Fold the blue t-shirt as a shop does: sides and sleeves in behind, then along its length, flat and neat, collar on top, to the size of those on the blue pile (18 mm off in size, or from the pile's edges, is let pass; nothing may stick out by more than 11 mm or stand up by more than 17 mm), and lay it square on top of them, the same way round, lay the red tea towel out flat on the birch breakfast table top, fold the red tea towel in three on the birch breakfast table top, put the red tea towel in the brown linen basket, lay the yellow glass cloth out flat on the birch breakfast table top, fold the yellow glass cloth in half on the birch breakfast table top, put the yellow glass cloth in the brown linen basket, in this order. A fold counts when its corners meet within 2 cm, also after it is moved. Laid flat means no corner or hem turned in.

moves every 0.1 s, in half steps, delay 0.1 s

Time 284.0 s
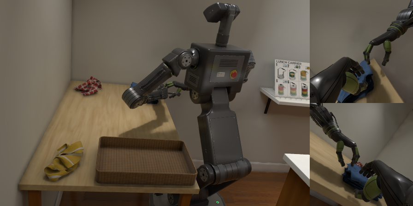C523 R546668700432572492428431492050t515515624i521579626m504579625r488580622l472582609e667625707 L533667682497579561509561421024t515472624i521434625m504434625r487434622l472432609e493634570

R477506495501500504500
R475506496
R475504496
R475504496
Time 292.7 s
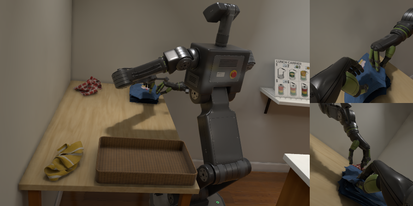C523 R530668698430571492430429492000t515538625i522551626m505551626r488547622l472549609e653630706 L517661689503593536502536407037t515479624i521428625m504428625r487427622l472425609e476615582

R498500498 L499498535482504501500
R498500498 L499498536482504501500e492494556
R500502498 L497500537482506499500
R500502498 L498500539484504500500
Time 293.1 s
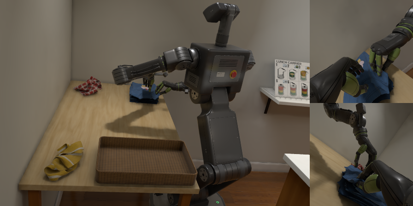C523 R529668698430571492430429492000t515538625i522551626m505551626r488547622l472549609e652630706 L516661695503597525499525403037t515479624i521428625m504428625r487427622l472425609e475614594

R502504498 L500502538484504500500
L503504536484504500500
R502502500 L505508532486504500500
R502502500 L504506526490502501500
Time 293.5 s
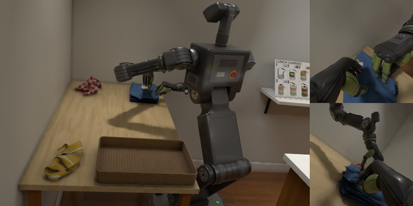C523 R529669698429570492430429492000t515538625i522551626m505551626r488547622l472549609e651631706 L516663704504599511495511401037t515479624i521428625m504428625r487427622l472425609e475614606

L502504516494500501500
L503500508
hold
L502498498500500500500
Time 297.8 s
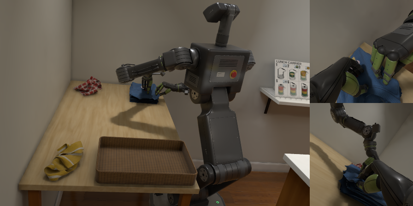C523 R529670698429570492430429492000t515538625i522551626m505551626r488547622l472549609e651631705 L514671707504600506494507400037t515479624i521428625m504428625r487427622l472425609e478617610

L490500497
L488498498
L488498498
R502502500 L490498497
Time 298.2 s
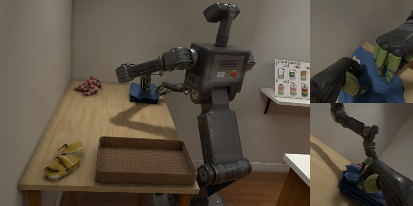C523 R529670698429570492430429492000t515538625i522551626m505551626r488547622l472549609e651631705 L512671706504600506494507400036t516479624i521428625m504428625r487427622l472425609e477616609

L492500497t498500500
L492500497
L493500497
L496498499t498501500
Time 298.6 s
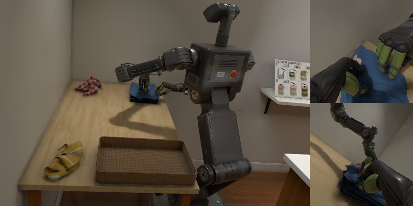C523 R529670698429570492430429492000t515538625i522551626m505551626r488547622l472549609e651631705 L510671706504600506494507400036t516478624i521427625m504428625r487427622l472425609e477615609

hold
Lm500499500
hold
hold
Lt498502500
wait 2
L498500498
L492500497t498501500
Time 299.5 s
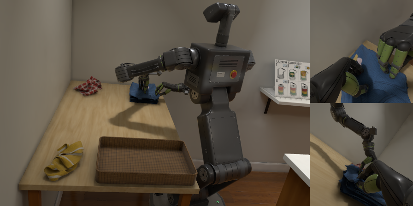C523 R529670698429570492430429492000t515538625i522551626m505551626r488547622l472549609e651631705 L509671706504600506495507400037t515479624i521427625m504427625r487427622l472425609e476615608

L487500496
L483500496
L479500497r500500499
L479500497
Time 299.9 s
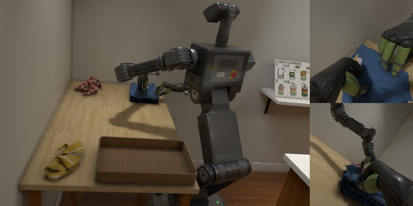C523 R529670698429570492430429492000t515538625i522551626m505551626r488547622l472549609e651631705 L507671706504600506494507400037t515479624i521427625m504427625r487427622l472425609e476614607

L482500499m500501500e493488497
L482500499
L479500497t497501500
L479500497m500500501
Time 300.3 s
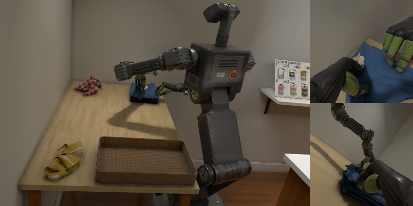C523 R529670698429570492430429492000t515538625i522551626m505551626r487548622l472549609e651631705 L502671706504600507494507400037t516479624i521427625m504428625r487427621l472425609e475612607

L480500499
L482500499
L479500497
L479500497r500500501
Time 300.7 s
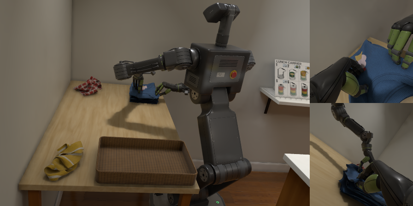C523 R529670698429570492430429492000t515538625i522551626m505551626r487548622l472549609e651631705 L498671706504600507494507400037t515479624i521427625m504428626r487427621l472425609e474611606

L479500497
L479498495
L481494495t495501500
L485490496
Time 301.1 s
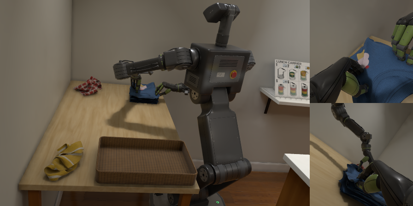C523 R529670698429570492430429492000t515538625i522551626m505551626r487548622l472549609e651631705 L494671705504600506495507400037t516479624i521427625m504428626r487427622l472425609e474610605

L488486498m500499499
R502502500 L492482499
L496478499
L500478500t499500500
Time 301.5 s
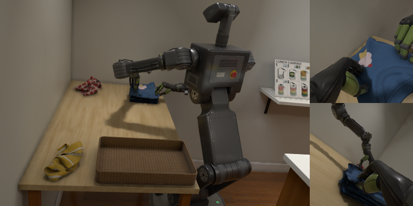C523 R529670698429570492430429492000t515538625i522551626m505551626r487547622l472549609e651631705 L492668705504600506495507400037t514479624i521427625m504427625r487427622l472425609e473609604

L502480500t502500500
L504482499t503499500
L504486499m500501500
L502490500
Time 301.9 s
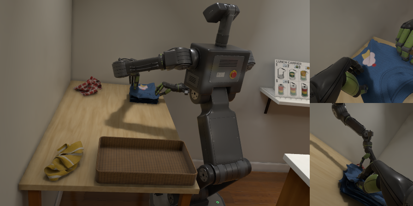C523 R529670698429570492430429492000t515538625i522551626m505551626r488547622l472549609e651631705 L491665705504600506495507400038t514479624i521427625m504427625r487427622l472425609e473607604

L502494500
hold
hold
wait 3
R502494500
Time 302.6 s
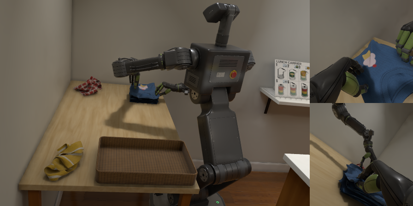C523 R529670698429570492430429492000t515538625i522551626m505551626r488547622l472549609e651631705 L491664705504600507494507400037t515479624i521427625m504428625r487427622l472425609e472607603

R504486499
R502486500
R502492500
hold
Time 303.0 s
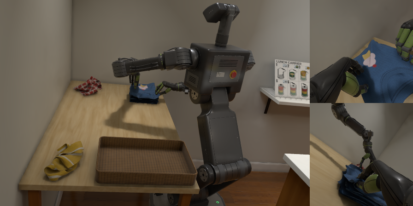C523 R529669698430571492430429492000t515538625i522551626m505551626r488547622l472549609e652631706 L491664705504600506494507400037t515479624i521427625m504428625r487427622l472425609e472607603

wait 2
R502496498t504531485i497482492m500491495r500501500l500501500
R500494498t502517493i498494497m499500498r499508501l499507501
R498494498t500495499i499511500m500509499r499518501l499518501
R498492500t501484500i500518500m500515500r499521501l500521500
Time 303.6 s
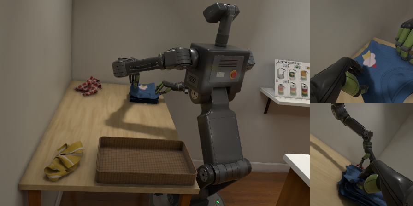C523 R529668698430571492430429492000t514539625i521552626m504551626r487549622l472551610e652631706 L491664705504600506494507400037t515479624i521427625m504428625r487427622l472425609e472607603

R500492500t501481500i500518500m501519500r501513499l501515499
R500494498i500514499m500514500r501508499l501506499
R500494498t500495500i500505499m500506500r501505499l501504499
R498494498r500504500
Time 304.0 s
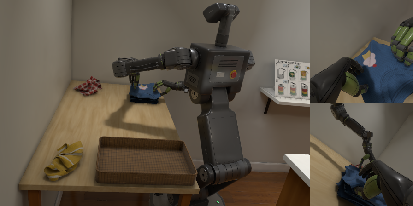C523 R528667698430571492430429492033t515523624i521570626m504570625r487568622l472570609e651630706 L491664705504600506494507400037t515479624i521427625m504428625r487427622l472425609e472607603

R498494498t500501500
R500494498
R500494498
R502494500
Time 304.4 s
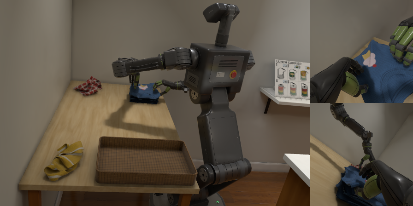C523 R527667698430571492430429492034t515522624i521572625m504571625r488571622l473573609e650630706 L491664705504600506494507400037t515479624i521427625m504428625r487427622l472425609e472607603

R506494499
R514496500
R518498501
R523498503
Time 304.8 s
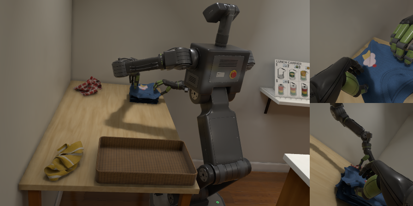C523 R529666698430571492430429492034t515522624i521572625m504571625r488571622l473573609e651630707 L491664705504600506494507400037t515479624i521427625m504428625r487427622l472425609e472607603

R527498502
R529498502
R531498502
R533498501
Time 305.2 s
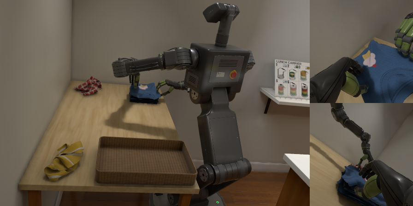C523 R534666698430571492430429492034t515522624i521572625m504571625r488571622l473573609e656629707 L491664705504600506494507400037t515479624i521427625m504428625r487427622l472425609e472607603

R531498504
R527498502
R522498501
R518498501
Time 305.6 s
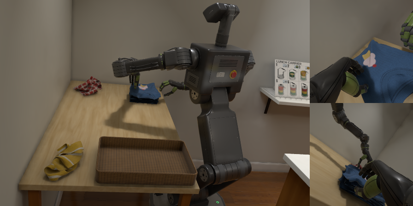C523 R539666699429570492430429492034t515522624i521572625m504571625r488571622l473573609e662627707 L492664705504600506494507400037t515479624i521427625m504428625r487427622l472425609e472607603

R510498501
hold
hold
R499488504501504496500 L500496500500504500500
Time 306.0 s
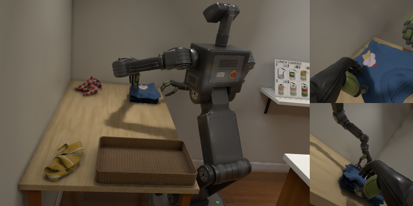C523 R541666699430571492430429492034t515522624i521572625m504571625r488571622l473573609e664627707 L491664705504600506494507400037t515479624i521427625m504428625r487427622l472425609e472607603

R496480511501508490500 L500494502500506498500
R493470519502514484500 L499492504500510498500
R490466526501518480500 L497492507497512496500
R488468530501518478500 L497492508497512496500
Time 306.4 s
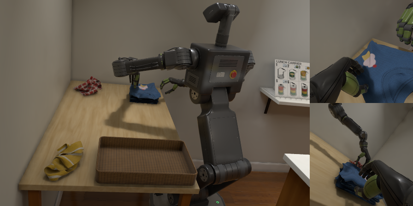C523 R540663702434575496425434496034t515522624i521571625m504571625r488571622l473573609e663625708 L491663705505600506490506401037t515479624i521427625m504428625r487427622l472425609e472607604

R484474531501518478500e476486514 L497492510499514496500
R482480531499518478500e469490511 L499492510500514498500
R481486533497518478500 L499494510498514498500
R479490537497518478500 L500496512498514498500
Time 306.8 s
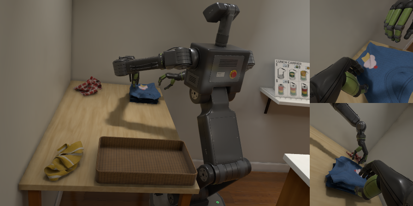C523 R537658710450586504414450509034t515522624i521571625m504571625r488571622l473573609e659622711 L490662708508600504479505402037t515479624i521427625m504428625r487427622l472425609e473606607

R475492538495518479500 L500496512500514498500
R473492538495518479500 L500496512500512498500
R473492538493518479500 L502498512498512498500
R471494537493516479500 L504498514498514498500
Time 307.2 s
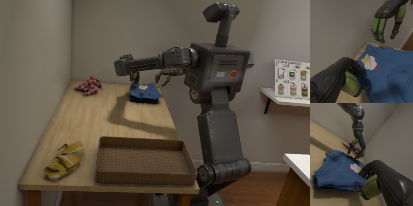C523 R531657718465594506409465522034t515522624i521571625m504571625r488571622l473573609e648617714 L490662711510599502470505405037t515479624i521427625m504428625r487427622l472425609e474607612

R471494537493516479500 L504500514498514498500
R471494535491514479500 L502500514498514498500
R472496530489514477500 L502500516498514498500
R474498526489514477500 L505502519500514500500
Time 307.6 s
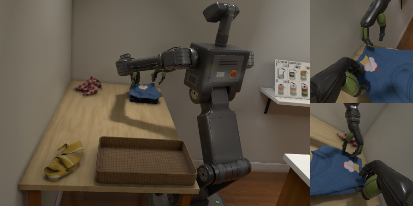C523 R525656726482598502408482534034t515522624i521571625m504571625r488571622l473573609e635611716 L490662714512599499460503408037t515479624i521427625m504428625r487427622l472425609e476608618

R475498524489512477500 L507506521500512500500
R473498524489512477500 L509516519500508500500
R471500524489512479500 L508524515
R468508527492508485500 L507530509
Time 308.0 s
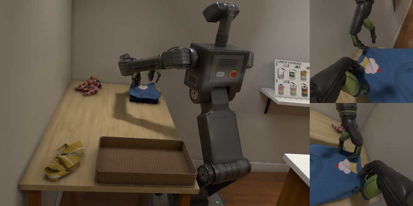C523 R520657731499600494410502544034t515522624i521571625m504571625r488571622l473573609e621604715 L491665718512599497453503412037t515479624i521427625m504428625r487427622l472425609e479610624

R466514527495504491500 L505526503
R474518518 L504520499500500500500e505504509
R485518510500502500500 L502512498
L502504498
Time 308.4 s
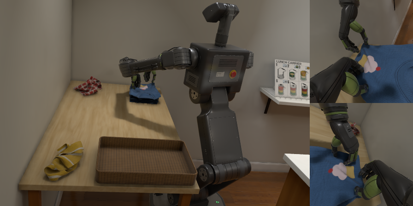C523 R513660736505599490412509546034t515522624i521571625m504571625r488571622l473573609e606603709 L491671719512599497453504412036t515479624i521428625m504428625r487427622l472425609e481612627

R502502502 L504502497
Lm500499501r500500499
hold
hold
R503500495e498494500
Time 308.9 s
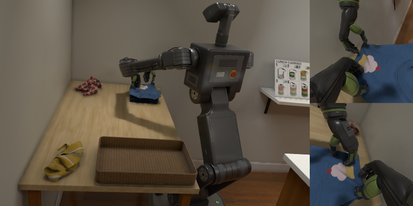C523 R512661737505599490412509547034t515522624i521571625m504571625r488571622l473573609e604603707 L491671719512599498453504412036t515479624i521428625m504428625r487427621l472425609e481612627

R505506493e500492502
R505510491e500494500
R504512489
R504516489
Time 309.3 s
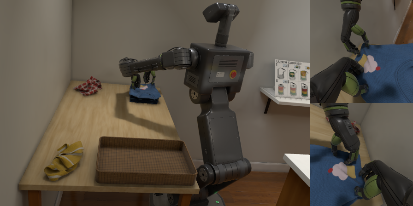C523 R513663735505599490412509547034t515522624i521571625m504571625r488571622l473573609e605602708 L491671719512599498453504412036t515479624i521428625m504428625r487427621l472425609e481612627

R505520493
R505518495 Lt501500500r500500501
R508516499
R514512500
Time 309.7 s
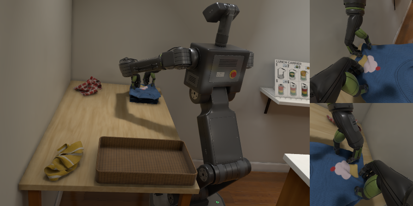C523 R513667734505599490412509547034t515522624i521571625m504571625r488571622l473573609e605604707 L491671719512599498453504412036t515479624i521428625m504428625r487427621l472425609e481612627

R520508501
R525502502
R525500504
R525500506 Lt500501500
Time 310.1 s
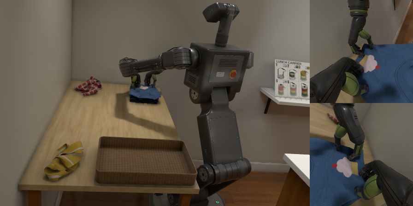C523 R516669734504599490412509546034t515523624i521572625m504571625r488571622l473573609e608605709 L491671719512599498453504412036t515479624i521427625m504428625r487427622l472425609e481612627

R525498504i500499501 Lm500498500
R525498504
R525500502 L504504497
R525500502t499499501i500499500 Lr501500499
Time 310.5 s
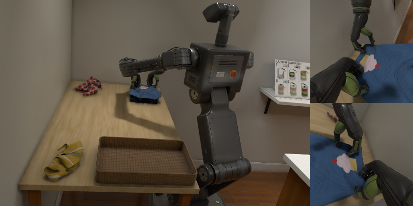C523 R520669736504599490412509547034t516523624i521571626m504571625r487572622l473573609e613605712 L491671719512599498453504412037t515479624i521427625m504427625r487427622l472425609e481612627

R525500504
R525500504i500499499 Li500500501
R525500502 Lt501500501r500499500
R525500502t500501499
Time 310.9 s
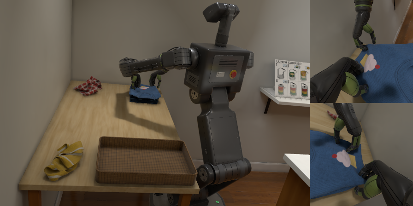C523 R524669736504599490412508547035t515522625i521571626m504572625r487572622l473573609e618605714 L491671719512599498453504412037t515479624i521427625m504427625r488427621l472425609e481612627

R525498502m499498500
R522494501
R520490501 Li500500499m500499500r499500501
R516484500
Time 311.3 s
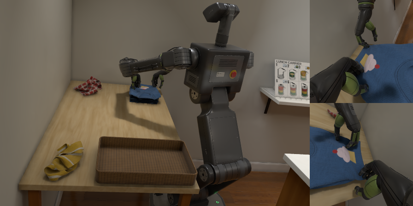C523 R530669737505599490412509547033t515523624i521571625m503570625r487572622l473573609e623605716 L491671719512599498453504412037t515479625i521428626m504427625r488427621l472425609e481612627

R512478502m501501500 Lm500500501
R510476501 Lt501499500
R508478499 Lt501499499
R508478499
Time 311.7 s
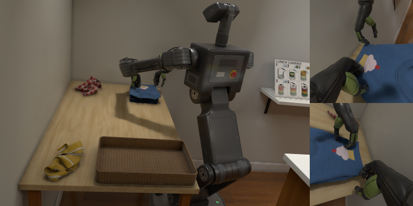C523 R532665738505599490412509547033t515523624i521571625m504570625r487572622l473573609e626603717 L491671719512599498453504412037t515479625i521428625m504428625r487427622l472425609e481612627

R506476499
R504478499
R504482499
R504486499 Lm499499500
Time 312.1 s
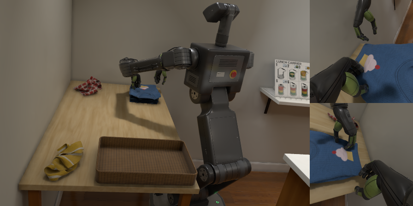C523 R533661738505599490412509547033t515523624i521571625m504571625r487572622l473573609e627601718 L491671719512599498453504412037t515479624i521428625m504428626r487427622l472425609e481612627

R504490499 Lt500499500i499499500r500499500
hold
R502496500 L502504498m500499500
Lr500500499
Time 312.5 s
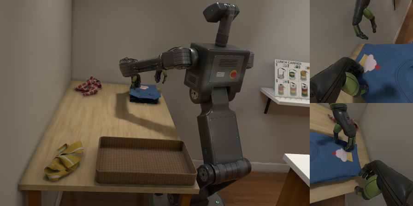C523 R533660738505599490412509547033t515523624i521571625m504571625r487572622l473573609e628600718 L491671719512599498453504412037t515479624i521428625m503428625r487427622l472425609e481612627

hold
L502500498i501500501
L501484496t501499501
L499464494
L491442491r500500501
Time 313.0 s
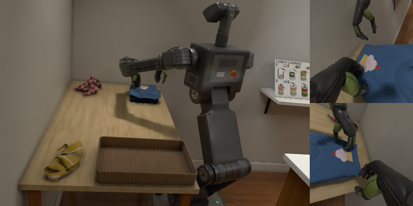C523 R533659738505599490412509547033t515523624i521571625m504571625r487572622l473573609e628600718 L491669719512599497453503412037t515478624i521427626m504427625r487427621l472425609e481612627

L480426485t500501500i500500499
L468426476m500501500
L460430474
L451436471506496499500
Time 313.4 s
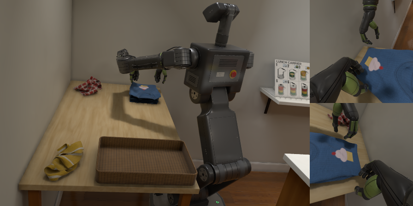C523 R533659738505599490412509547033t515523624i521571625m504571625r487572622l473573609e628600718 L485655716512599498453504412037t516479625i521427625m504427625r487427622l472425609e477606623

L447442469510492499500
L451452471514490496500
L458462476516490496500e488490459
L469474480512490498500e489488469
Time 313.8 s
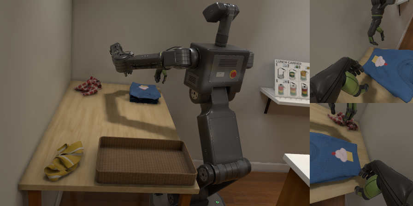C523 R533659738505599490412509547033t515523624i521571625m504571625r487572622l473573609e628600718 L475645711513599505457510410037t515479625i521427625m504428625r487427622l472425609e473602614

L480482487508492499500e495494479
L493490493
L500496498502500500500
hold
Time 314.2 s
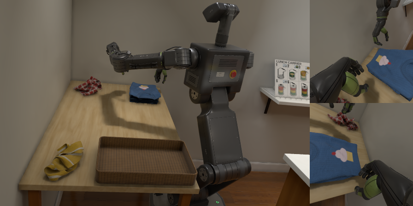C523 R533659738505599490412509547033t515523624i521571625m504571625r487572622l473573609e628600718 L470641708515598512463517409037t515479625i521427625m504428625r487427622l472425609e471601609

hold
R497498496 L509502505496500503500
R493498495 L514508512493500507500
R487498494 L521514521487500510500
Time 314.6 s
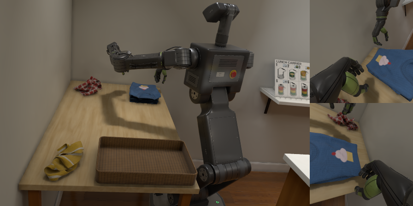C523 R533659738505599490412509547033t515523624i521571625m504571625r487572622l473573609e628600718 L470642709514598512462516409037t515479625i521427625m504428625r487427622l472425609e472601609

R483500492 L526520526483500511500
R481502493 L533524532483502511500
R481502493 L535526533486502512500
R481504493 L537526535487502510500
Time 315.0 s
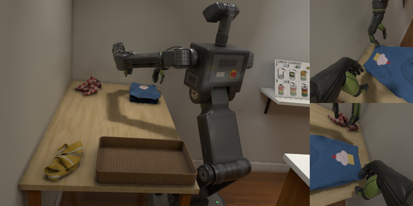C523 R528660736505599490412509547033t515523624i521571625m504571625r487572622l473573609e624600717 L476647715506600500461502408037t515479625i521427625m504428625r487427622l472425609e474600618

R483506492 L537526535489500508500
R485508492 L537526535493500507500
R487512494 L538524537497500505500
R491516495 L540524537
